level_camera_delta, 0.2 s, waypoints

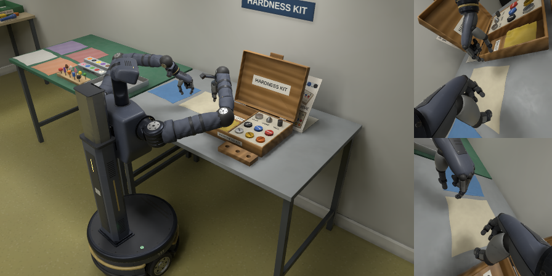R 29 1010 1970, -8 100 -1, -12 0 99, 20, tips 15 23 124, 16 71 126, 7 43 74, -10 40 66, -22 39 59. L -131 1011 2037, 0 100 9, -100 0 -4, 20, tips 15 -22 124, 15 -71 125, 7 -44 74, -10 -40 66, -22 -39 59. Base. Camera 1123, -1 55 84, 100 1 0

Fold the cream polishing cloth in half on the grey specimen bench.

R502509512500515498499t500500500i500500500m500500500r500500500l500500500 L501508528498485499500t500500500i500500500m500500500r500500500l500500500 B500500500
